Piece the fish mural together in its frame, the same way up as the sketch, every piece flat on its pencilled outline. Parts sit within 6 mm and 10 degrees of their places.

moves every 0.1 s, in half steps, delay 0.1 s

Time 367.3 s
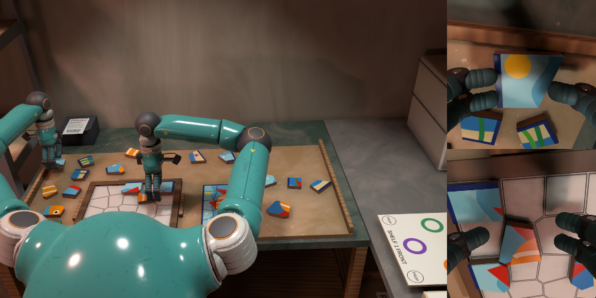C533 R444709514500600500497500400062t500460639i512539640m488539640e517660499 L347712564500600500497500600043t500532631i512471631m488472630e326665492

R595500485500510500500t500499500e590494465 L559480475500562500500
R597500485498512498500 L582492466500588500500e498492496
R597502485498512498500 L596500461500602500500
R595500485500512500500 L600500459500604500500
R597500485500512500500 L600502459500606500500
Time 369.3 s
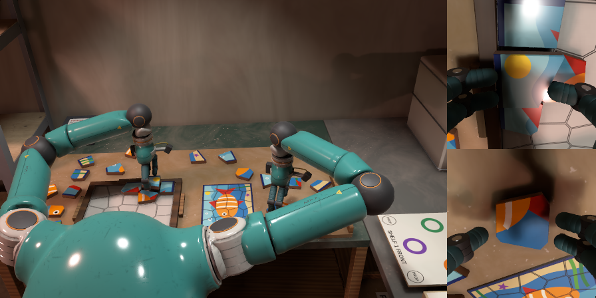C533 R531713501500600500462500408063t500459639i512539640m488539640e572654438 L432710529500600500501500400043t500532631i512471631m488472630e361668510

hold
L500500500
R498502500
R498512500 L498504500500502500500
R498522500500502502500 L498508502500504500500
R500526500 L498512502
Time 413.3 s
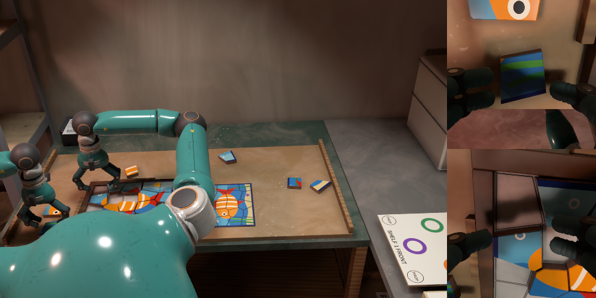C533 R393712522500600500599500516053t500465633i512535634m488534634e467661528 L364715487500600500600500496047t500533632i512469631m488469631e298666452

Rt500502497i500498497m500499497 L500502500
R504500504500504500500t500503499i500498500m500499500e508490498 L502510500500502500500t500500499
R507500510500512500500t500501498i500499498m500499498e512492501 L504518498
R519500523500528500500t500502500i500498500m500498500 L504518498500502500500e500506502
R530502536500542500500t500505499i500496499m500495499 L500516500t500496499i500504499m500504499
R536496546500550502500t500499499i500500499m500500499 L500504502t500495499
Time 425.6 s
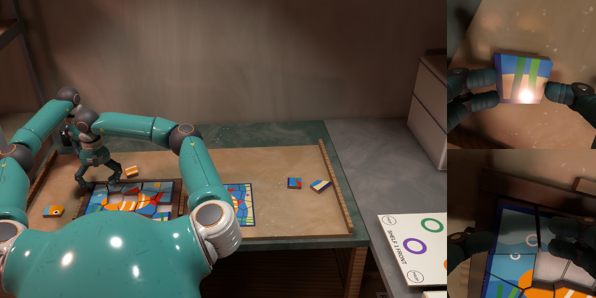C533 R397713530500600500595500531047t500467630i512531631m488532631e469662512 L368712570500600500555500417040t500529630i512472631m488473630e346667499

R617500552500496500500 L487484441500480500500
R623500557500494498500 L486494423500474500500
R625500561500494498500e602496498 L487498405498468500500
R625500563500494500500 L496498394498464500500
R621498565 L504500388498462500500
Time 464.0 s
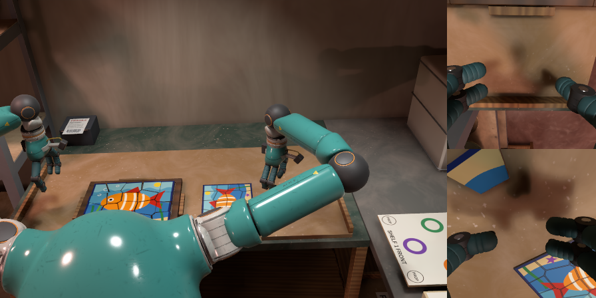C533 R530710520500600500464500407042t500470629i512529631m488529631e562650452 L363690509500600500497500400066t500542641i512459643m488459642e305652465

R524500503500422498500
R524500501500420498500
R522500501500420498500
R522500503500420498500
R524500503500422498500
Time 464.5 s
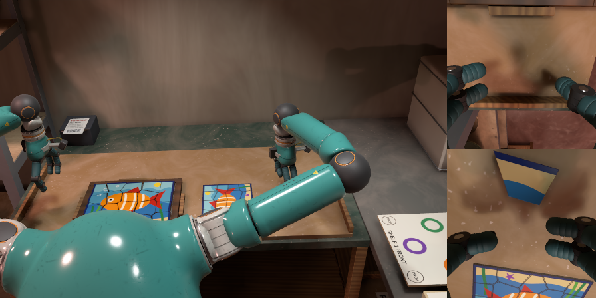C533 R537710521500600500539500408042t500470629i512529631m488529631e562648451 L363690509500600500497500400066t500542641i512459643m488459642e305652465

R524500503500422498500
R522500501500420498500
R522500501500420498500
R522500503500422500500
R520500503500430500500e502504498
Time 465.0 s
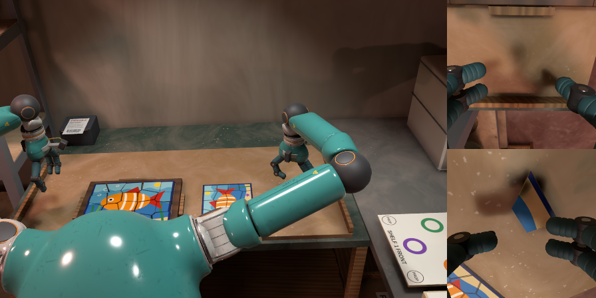C533 R543710522500600500591500459042t500470629i512529631m488529631e562648449 L363690509500600500497500400066t500542641i512459643m488459642e305652465

R516504503500440498500e502504498
R510516503500458498500e502504500
R508528500500474500500
R504528500500486500500
R500524500
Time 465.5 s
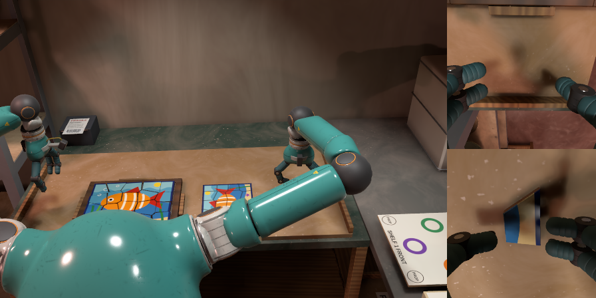C533 R546714522500600500600500494042t500470629i512529631m488529631e563649449 L363690509500600500497500400066t500542641i512459643m488459642e305652465

R500514500
hold
R500500500
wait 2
R500506500
R500514500
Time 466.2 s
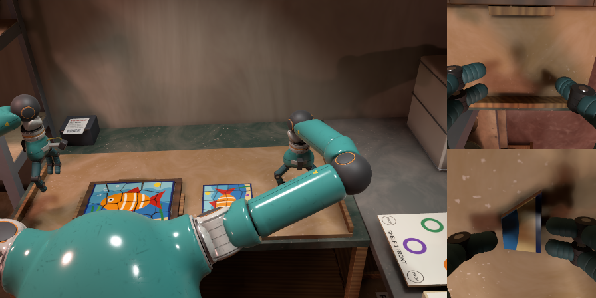C533 R546717522500600500600500494042t500470629i512529631m488529631e563649450 L363690509500600500497500400066t500542641i512459643m488459642e305652465

R500516500
R500512500t500505500i500495500m500495500
Rt500506500
Ri500495500m500495500
Rt500503500i500495500m500495500
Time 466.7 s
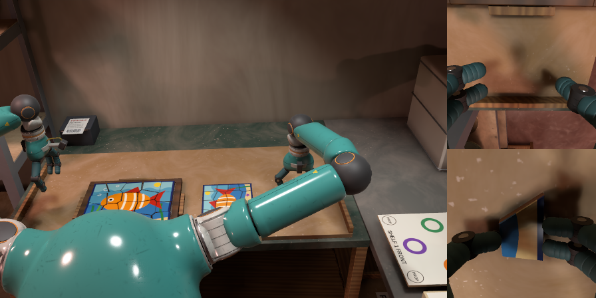C533 R546719522500600500600500494034t500474630i512525631m488526631e563649450 L363690509500600500497500400066t500542641i512459643m488459642e305652465

R500500500t500500499i500498499m500498499
Rt500504497i500495497m500495497
Rt500509495i500493496m500492496
Ri500493497
Rt500511495i500491497m500491497
hold
R500498500
R500496500
R500494500
R500492500
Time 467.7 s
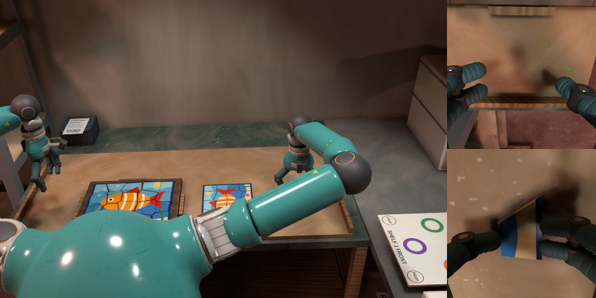C533 R546719522500600500600500494033t500473630i512524631m488524631e563649450 L363690509500600500497500400066t500542641i512459643m488459642e305652465

R500488500
R500480500
R498472500
R492468498500502500500
R480468497500506500500
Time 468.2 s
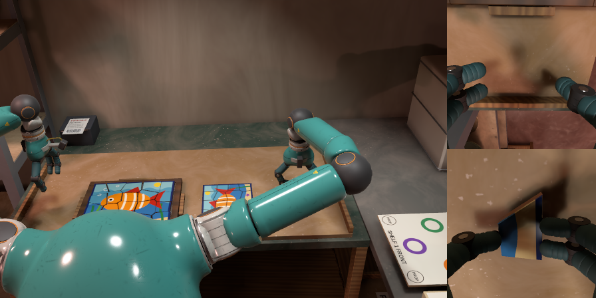C533 R545713522500600500600500493033t500473630i512524631m488524631e562648449 L363690509500600500497500400066t500542641i512459643m488459642e305652465

R456480492500512500500
R433494486500520500500
R409500483500528502500
R391500480500534502500
R383500476500536502500
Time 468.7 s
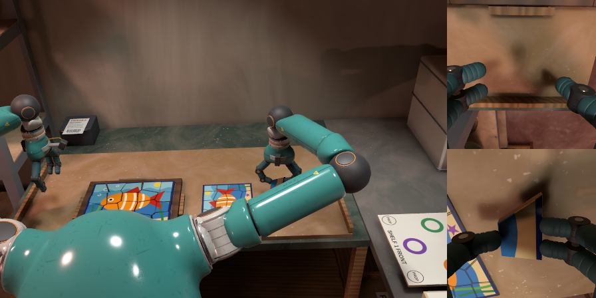C533 R525710518500600500596500472033t500473630i512524631m488524631e562650453 L363690509500600500497500400066t500542641i512459643m488459642e305652465

R381500476500536502500
R381500476498536502500
R383502474498536504500e476536579
R383500474500538504500
R381500474500538502500
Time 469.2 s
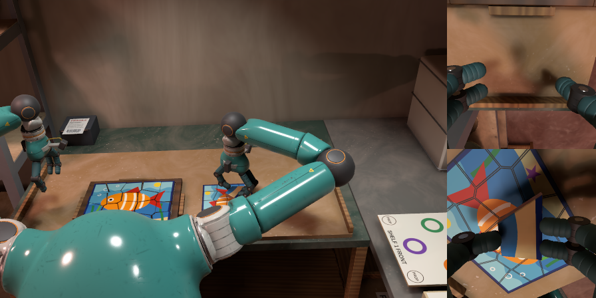C533 R492710510500600501581500441033t500473630i512524631m488524631e556660473 L363690509500600500497500400066t500542641i512459643m488459642e305652465

R381500474498538502500
R381500474498538502500
R381500472498538502500e405514595
R381500472498536502500e399506585
R381500472498536502500e386502576
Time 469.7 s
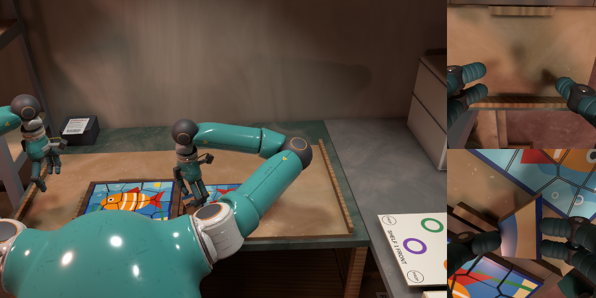C533 R459710503501600500556500417033t500473630i512524631m488524631e532666500 L363690509500600500497500400066t500542641i512459643m488459642e305652465

R383500472498538502500
R381500470498538502500
R383500470500536502500
R385500470500536502500
R387500470498536502500
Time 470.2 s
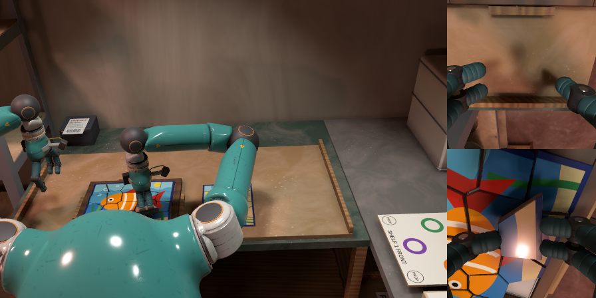C533 R427710495501600500524500403033t500473630i512524631m488524631e498665513 L363690509500600500497500400066t500542641i512459643m488459642e305652465

R397500472498532502500
R411498477500528502500
R437500485500520502500
R462502490500512502500
R484502495
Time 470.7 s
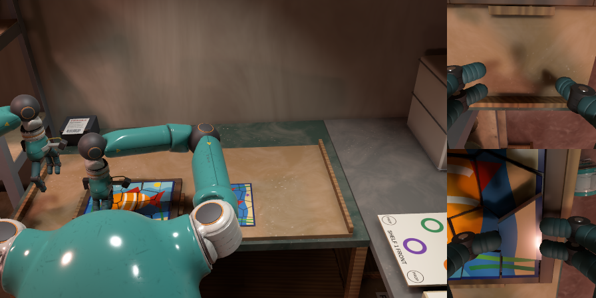C533 R406710489500600500502500400033t500473630i512524631m488524631e476663513 L363690509500600500497500400066t500542641i512459643m488459642e305652465

R496502498
hold
Rt500512494i500492497m500492498
hold
hold
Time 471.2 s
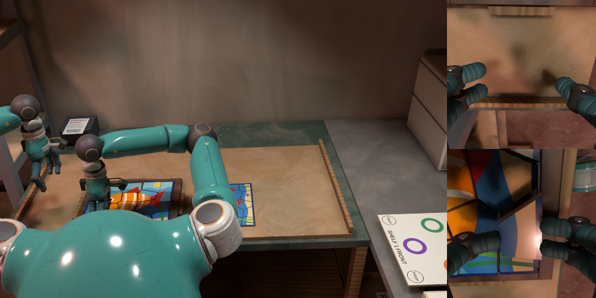C533 R405711489500600500501500400033t500474630i512524631m488524631e475664513 L363690509500600500497500400066t500542641i512459643m488459642e305652465

R500504500500502500500
R500510500500504500500
R500512500
R502514500
R502514500
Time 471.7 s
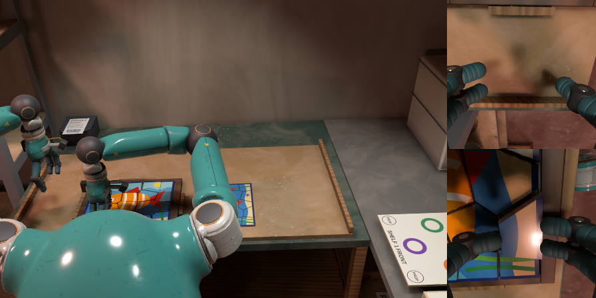C533 R406713489500600500500500400033t500474630i512524631m488524631e476665513 L363690509500600500497500400066t500542641i512459643m488459642e305652465

R500510500
R500506500
R500506500t500509496i500493498m500493498
Rt500503499i500498499m500498499
Rt500499500i500501500m500501500
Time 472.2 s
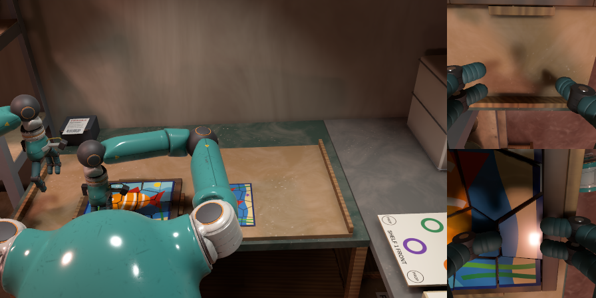C533 R406715489500600500500500400033t500474630i512524631m488525632e476666513 L363690509500600500497500400066t500542641i512459643m488459642e305652465

Rt500497500i500502500m500502500
Ri500503500m500503500
hold
hold
Ri500501499m500500499
Rm500500499
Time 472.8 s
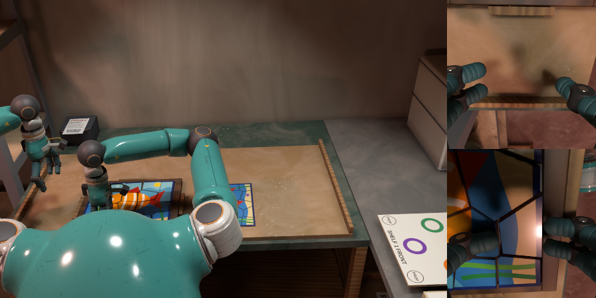C533 R406715489500600500500500400039t500471630i512527631m488527631e476666513 L363690509500600500497500400066t500542641i512459643m488459642e305652465

R500498500
R500494500t500501500
R500480500
R500460500t500496500i500504500m500504500
R502436500t500492506i500512511m500513511
R506418502t500488511i500509510m500509510e507430490 Le500500500
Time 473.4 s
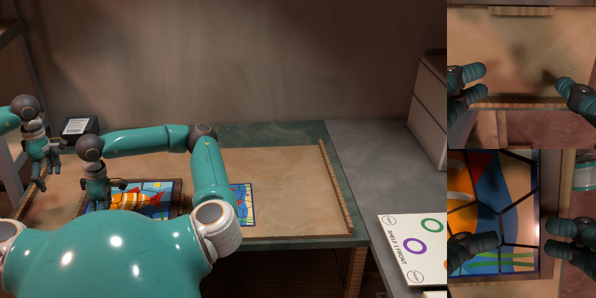C533 R406707489500600500500500400047t500468631i512532634m488532634e476661513 L363690509500600500497500400066t500542641i512459643m488459642e305652465

R522416507t500490511i500506508m500506508e523422487
R541426512t500494506i500504504m500504504e541444490
R567454522m500503502e568472496
R589480529t500498501e597474491
R602494534500498498500t500500499e613484486
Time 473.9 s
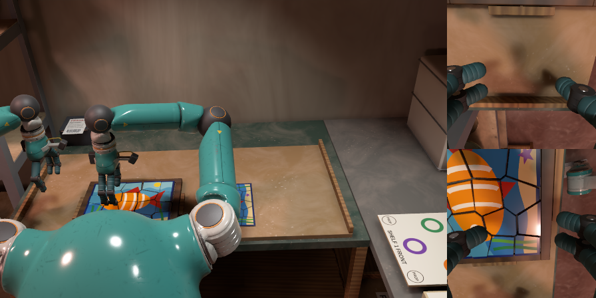C533 R420691493499600500499500400066t500458642i512541643m488541642e492647510 L363690509500600500497500400066t500542641i512459643m488459642e305652465

R612498536t500501499
R616502536t500501499
R614500536
R614500536
R612500536
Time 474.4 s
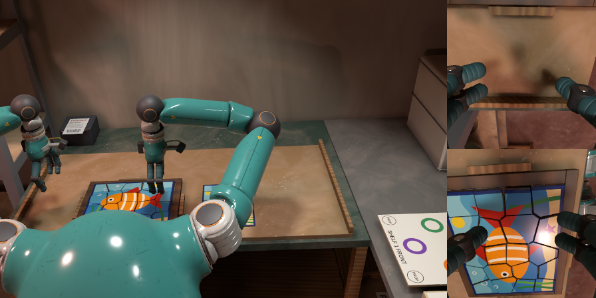C533 R451690503500600500500500400066t500458641i512541643m488541642e524651502 L363690509500600500497500400066t500542641i512459643m488459642e305652465

R602500534502498498500
R585500527
R559500519e546498460
R537500512
R518500507
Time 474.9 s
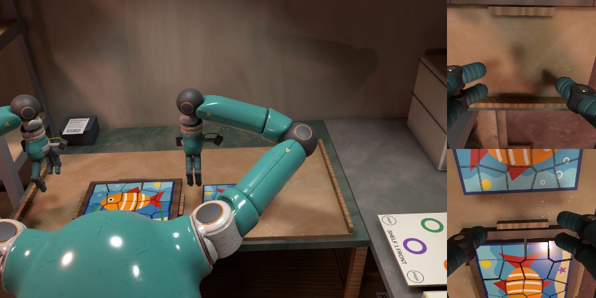C533 R472690510500600500502500400066t500458641i512541643m488541642e541652490 L363690509500600500497500400066t500542641i512459643m488459642e305652465

hold
hold
R500500500
hold
hold
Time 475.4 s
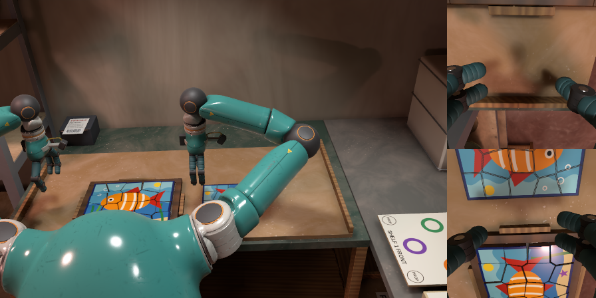C533 R473690510500600500501500400066t500458641i512541643m488541642e542652490 L363690509500600500497500400066t500542641i512459643m488459642e305652465

hold
hold
hold
hold
hold
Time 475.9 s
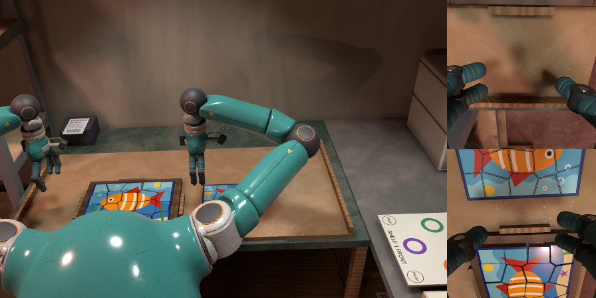C533 R473691510500600500501500400066t500458641i512541643m488541642e542652490 L363690509500600500497500400066t500542641i512459643m488459642e305652465

done
